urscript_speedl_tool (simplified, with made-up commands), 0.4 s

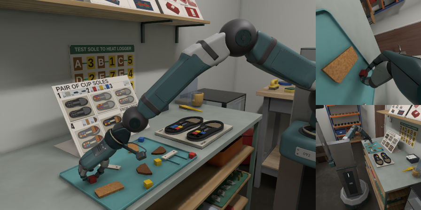R -207 398 647, -27 88 39, -82 0 -57, 8, tips 15 30 124, 16 61 125, 6 44 72. Base. Camera 422, 0 25 97, 100 0 0

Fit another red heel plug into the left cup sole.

speedl(in_tool([-0.004, 0.001, 0.003, 0.21, 0.58, 0.58]), a=5)
rq_move(255)
set_thumb([0.000, 0.000, 0.000])
set_index([0.000, 0.000, 0.000])
set_middle([0.000, 0.001, -0.011])
set_base([0.000, 0.000, 0.000])
